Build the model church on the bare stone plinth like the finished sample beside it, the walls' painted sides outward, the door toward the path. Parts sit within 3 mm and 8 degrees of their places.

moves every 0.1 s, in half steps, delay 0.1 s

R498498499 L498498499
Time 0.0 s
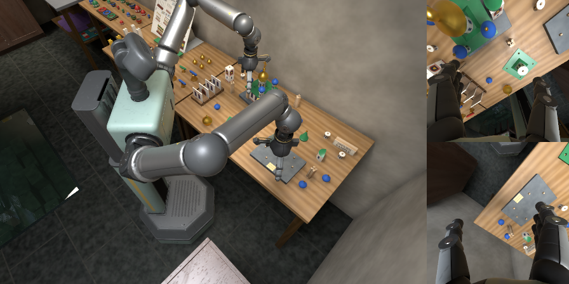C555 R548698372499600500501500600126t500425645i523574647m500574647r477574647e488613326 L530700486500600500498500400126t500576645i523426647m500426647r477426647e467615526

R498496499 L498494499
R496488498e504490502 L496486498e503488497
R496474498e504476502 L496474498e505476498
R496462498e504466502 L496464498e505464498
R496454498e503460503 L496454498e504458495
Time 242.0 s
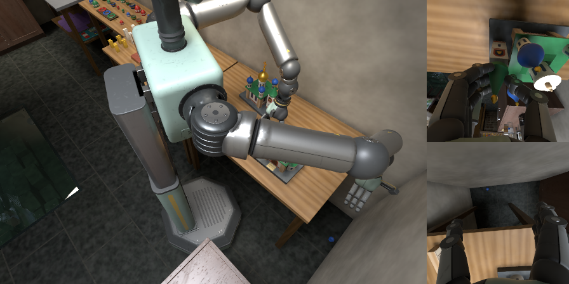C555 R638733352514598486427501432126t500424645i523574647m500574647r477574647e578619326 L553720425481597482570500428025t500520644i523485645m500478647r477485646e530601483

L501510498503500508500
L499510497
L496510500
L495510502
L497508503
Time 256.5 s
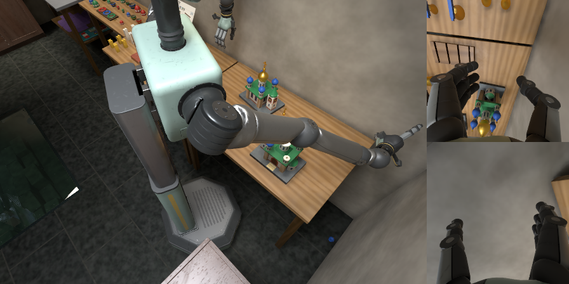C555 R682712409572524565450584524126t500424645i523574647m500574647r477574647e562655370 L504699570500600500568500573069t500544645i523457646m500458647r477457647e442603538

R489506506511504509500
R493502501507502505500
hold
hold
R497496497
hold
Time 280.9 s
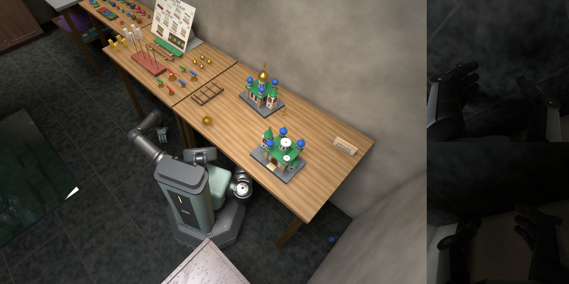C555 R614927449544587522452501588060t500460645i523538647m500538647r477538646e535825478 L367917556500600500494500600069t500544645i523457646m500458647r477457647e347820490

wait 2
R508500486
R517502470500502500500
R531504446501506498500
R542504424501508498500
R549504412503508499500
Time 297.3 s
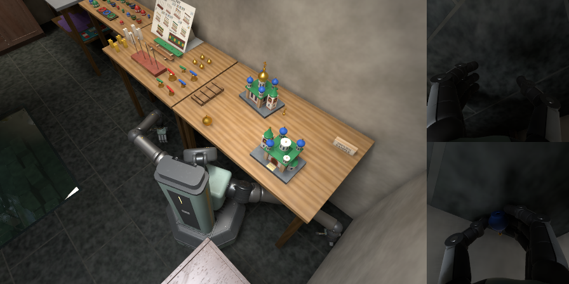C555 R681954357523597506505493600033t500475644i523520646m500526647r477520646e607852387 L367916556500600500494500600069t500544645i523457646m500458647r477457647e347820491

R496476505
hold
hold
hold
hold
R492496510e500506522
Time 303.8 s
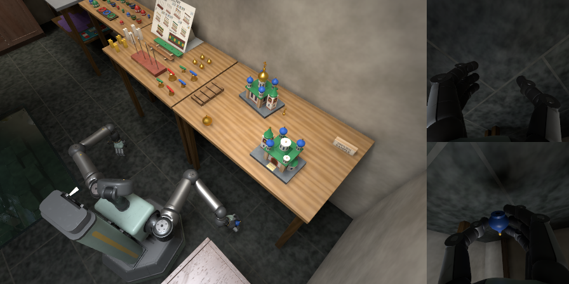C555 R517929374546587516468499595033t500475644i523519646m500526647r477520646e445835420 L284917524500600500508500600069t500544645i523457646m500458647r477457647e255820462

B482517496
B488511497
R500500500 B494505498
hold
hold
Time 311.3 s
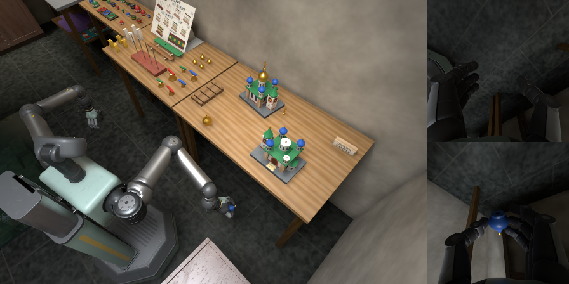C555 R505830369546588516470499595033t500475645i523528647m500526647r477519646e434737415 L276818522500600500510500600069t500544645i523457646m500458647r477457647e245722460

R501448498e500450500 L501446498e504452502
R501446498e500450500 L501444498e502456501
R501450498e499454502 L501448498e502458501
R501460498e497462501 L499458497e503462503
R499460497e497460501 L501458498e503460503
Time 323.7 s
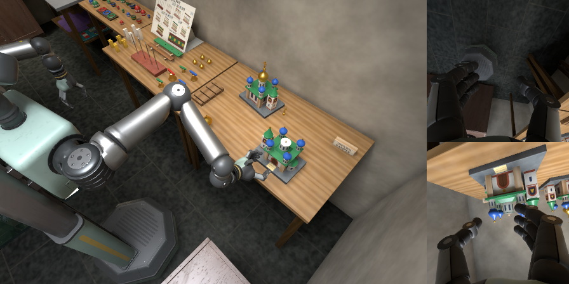C555 R537719377573549548448493585059t500461645i523538646m500538647r477538647e459641401 L299724484507599486563506577069t500544645i523457646m500458647r477457647e237639452

R449488507487508525500 L528492449495518496500
R450486512487508525500 L530490450495518496500
R448486515487508525500 L530490450495518496500
R451486519486508524500 L529490451495518496500
R453486519486508524500 L529490451496518494500
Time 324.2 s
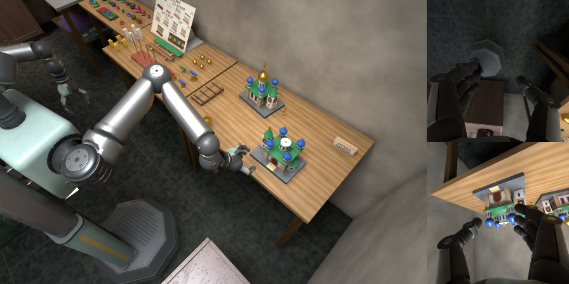C555 R523715380562570536456493589059t500461645i523538646m500538647r477538647e444629410 L308722470508598481576507565069t500544645i523457646m500458647r477457647e238637453

R457488519487510525500 L526490452496520494500
R463490517487510527500 L524490458495520496500
R469492513487508527500 L521492465495518496500
R476492512487508525500 L519492471495518496500
R482494508486508524500 L514494478497518497500e512484512
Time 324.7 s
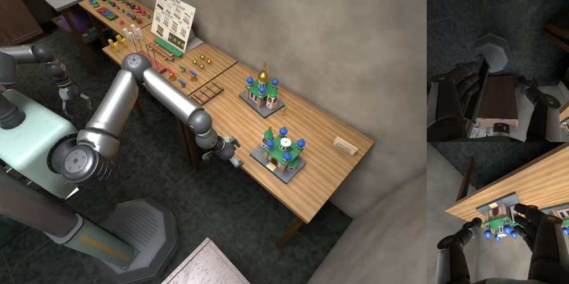C555 R510713385544587519466497594059t500461645i523538646m500538647r477538647e428622415 L315720459508596475587505549069t500544645i523457646m500458647r477457647e241635456

R489494506486508524500 L510496482497518497500
R495496502490506518500 L506496490497512497500
hold
hold
hold
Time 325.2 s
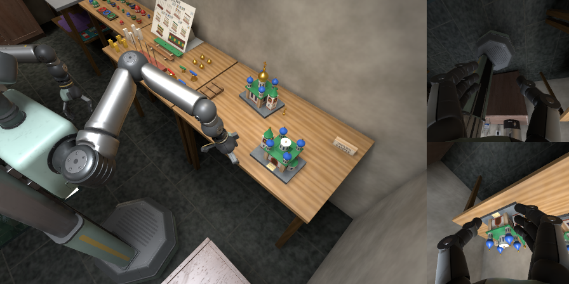C555 R508712386532594509471501596059t500461645i523538646m500538647r477538647e426620415 L317719456508596472592504539069t500544645i523457646m500458647r477457647e243633458

R499500497
hold
B503499497
B509498489
B516497480
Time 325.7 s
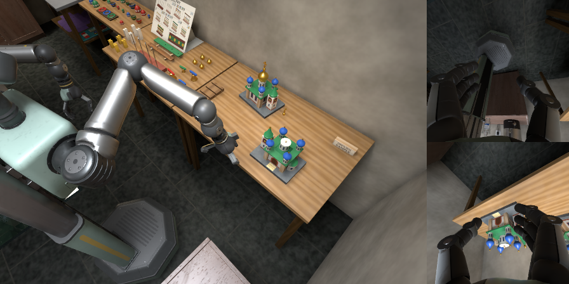C555 R508712386532594509471501596059t500461645i523538646m500538647r477538647e426620415 L317719456508596472592504539069t500544645i523457646m500458647r477457647e244633458

B523495471
B530493463
B536492455
B541491448
B545489442
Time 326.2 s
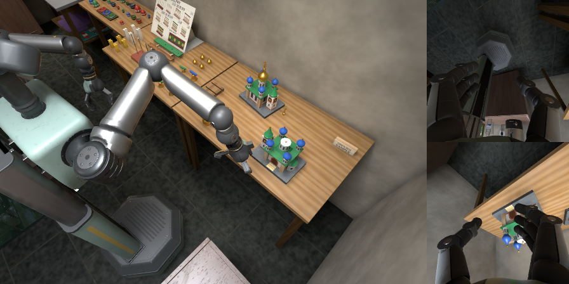C555 R523712374533594504484501599059t500461645i523538646m500538647r477538647e443620415 L344719471504596471596504526069t500544645i523457646m500458647r477457647e268633480

B550487437
B552486434
B556486429
B556486428
B556485429
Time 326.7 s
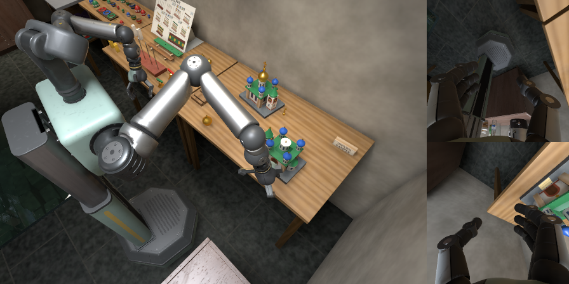C555 R544712351534594497507501600059t500461645i523538646m500538647r477538647e478620407 L391719485497596471600504504069t500544645i523457646m500458647r477457647e322633513

B556485429
B555486430
B552487434
B549487437
B546488441
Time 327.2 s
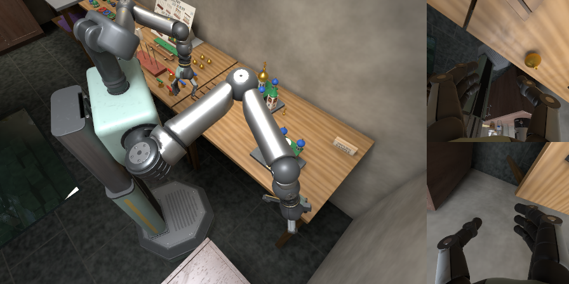C555 R561712319531594488533501595059t500461645i523538646m500538647r477538647e511620390 L448719488489596473597504478069t500544645i523457646m500458647r477457647e389633533

B539491450
B534492457
B528494464
B522495472
B515497481
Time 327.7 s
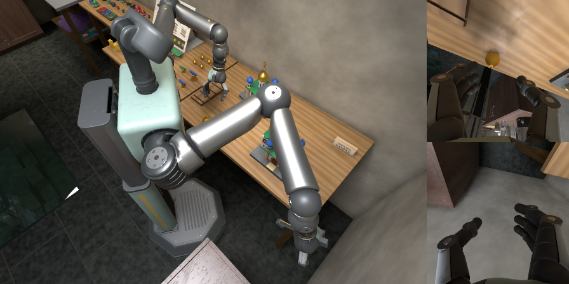C555 R567712292529594483550501586059t500461645i523538646m500538647r477538647e532620373 L490719480484596475591504459069t500544645i523457646m500458647r477457647e438633536

B508498489
hold
hold
hold
hold
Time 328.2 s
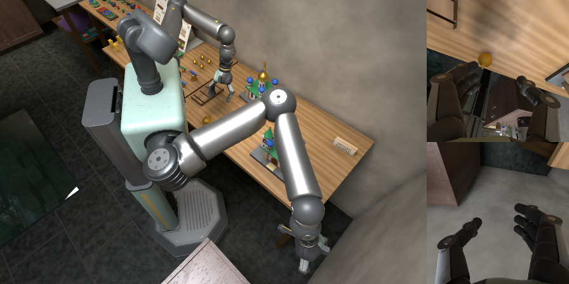C555 R567712288528594482553501585059t500461645i523538646m500538647r477538647e535620369 L495719478484596476590504456069t500544645i523457646m500458647r477457647e448633535

hold
hold
hold
hold
L485494494500504500500t500502500i500499500m500498500r500499500
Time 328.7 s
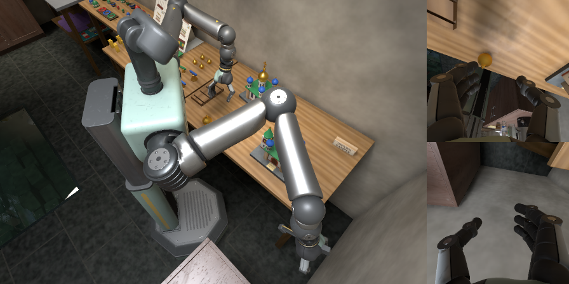C555 R568712288528594482553501585059t500461645i523538646m500538647r477538647e535620369 L495719478484596476590504456069t500544645i523457646m500458647r477457647e448633535

L471494486498510499500t500505500i500495500m500495500r500495500
L445512475494520500500t500508500i500492500m500492500r500492500
L425534467491530501500
L425554467490536502500
L440564473490534502500
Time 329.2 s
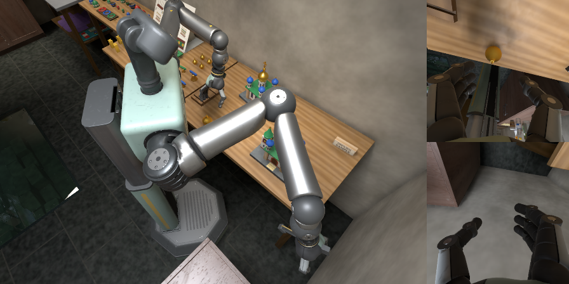C555 R567712288528594482553501585059t500461645i523538646m500538647r477538647e535620369 L482724472479594475581502441082t500551645i523450646m500451647r477450647e443636536

L464558483493524501500
L486540492496514500500e518516499
L495526496
L496514498
L498504499
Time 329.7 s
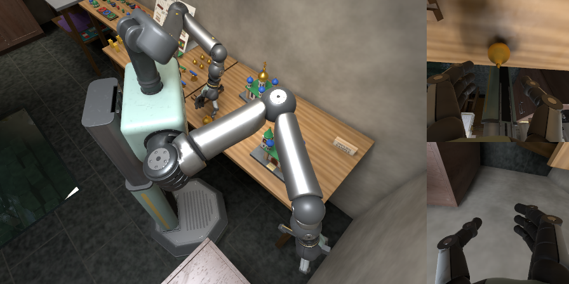C555 R568712288528594482553501585059t500461645i523538646m500538647r477538647e535620369 L476736470474593474570500428085t500552645i523450646m500450647r477449647e447641536

L499500497500500500500
hold
hold
hold
hold
L498510499t500494500i500504500m500504500r500503500
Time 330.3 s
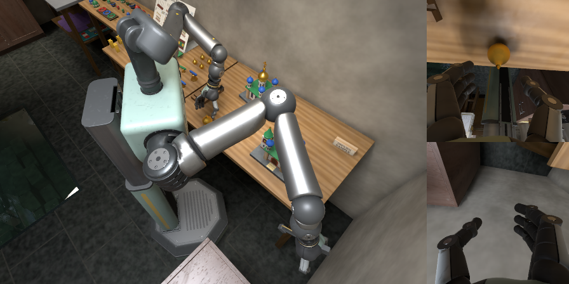C555 R567712288528594482553501585059t500461645i523538646m500538647r477538647e535620369 L476736470474593474570500428085t500552645i523450646m500450647r477449647e447641536

L498524499t500490500i500507500m500507500r500507500
Re500500500 L499544497t500488500i500511500m500510500r500510500e519518497
L499558497t500491500i500512500m500511500r500512500e526526496
L496560498t500494500i500512500m500512500r500512500e521528496
L499554497t500496500i500505500m500505500r500505500e521522496
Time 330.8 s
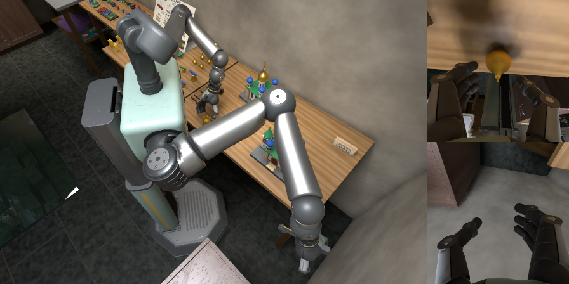C555 R567712288528594482553501585059t500461645i523538646m500538647r477538647e535620369 L476745470473593474570500428066t500542645i523459646m500459647r477458647e451644535

L499538497t500496500i500505500m500505500r500505500e517516496
L499522497t500496500i500503500m500503500r500504500e512512496
L496514498t500495500
L498508499t500497500i500501500m500501500r500501500
Lt500494499i500502500m500503500r500501500
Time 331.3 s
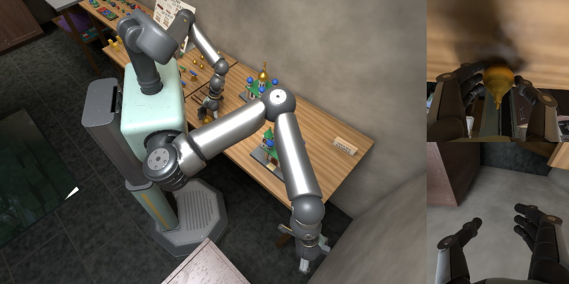C555 R567712288528594482553501585059t500461645i523538646m500538647r477538647e535620369 L476755470473593474570500428055t500538645i523467646m500465647r477467647e454648534

L501500498t500491498i500503499m500505499r500503499
hold
Lt500491498i500506499m500509498r500505499
Lm500511499
hold
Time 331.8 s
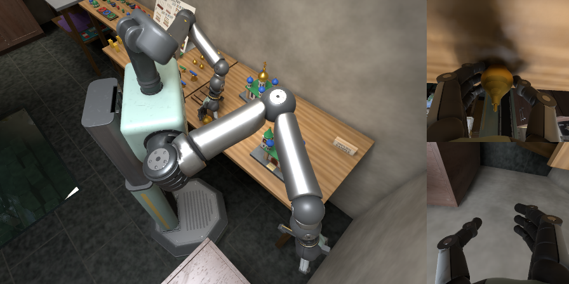C555 R567712288528594482553501585059t500461645i523538646m500538647r477538647e535620369 L476756470473593474570500428052t500534644i523470645m500464647r477470646e455648534

L498490499t500494499m500508499r500501500
L498476499t500496500i500499501m500507499r500499500
L502450494t500497500i500498501m500506499
L509424489t500498501r500498501
L526410480t500499500i500498500m500505499
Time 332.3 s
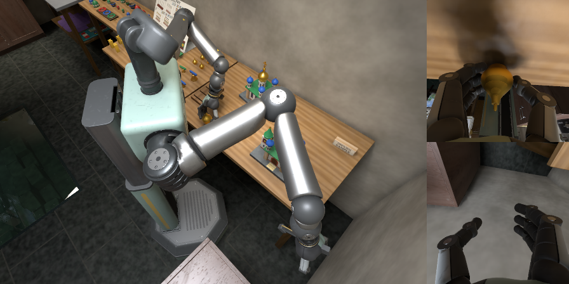C555 R567712288528594482553501585059t500461645i523538646m500538647r477538647e535620369 L476750469474593474570500428052t500534645i523472646m500465647r477471646e452647535

L543408470
L559414457
L568426450t500497499m500506499e585458479
L574434446t500494499i500501500m500507499r500502499
L580442442t500493499i500502500
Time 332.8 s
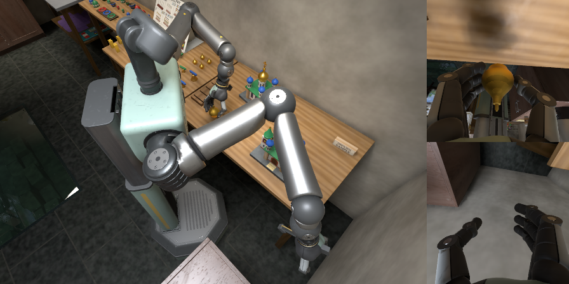C555 R567712288528594482553501585059t500461645i523538646m500538647r477538647e535620369 L489728461474593474570500429053t500536645i523470646m500465647r477469647e463639533

L581452441r500502499
L584454439e590458446
L586460438t500495499m500506499e586450438
L586464438t500497499i500499500r500499500e579458435
L586468438t500498500m500505500
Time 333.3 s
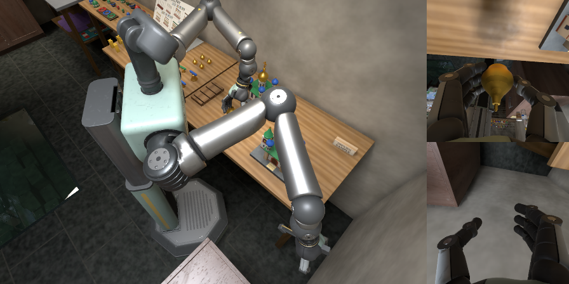C555 R567712288528594482553501585059t500461645i523538646m500538647r477538647e535620369 L513714445473593474570500428052t500535645i523471646m500465647r477471646e487627520

L588470439
R498498499 L587470441m500506499
L586470438t500496499m500507499
L587470437t500495499e556462406
L589472437i500501500r500501500e551458398
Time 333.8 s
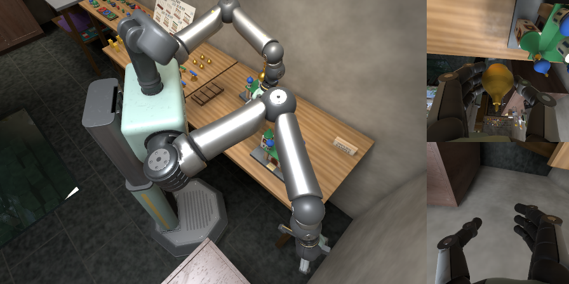C555 R568712288528594482553501585059t500461645i523538646m500538647r477538647e535620369 L537706429473593474570500428053t500536645i523471646m500466647r477470646e506621500

L591476438
L588484439
L582500443
L573520450
L551532465t500496499i500499500m500505499r500499500
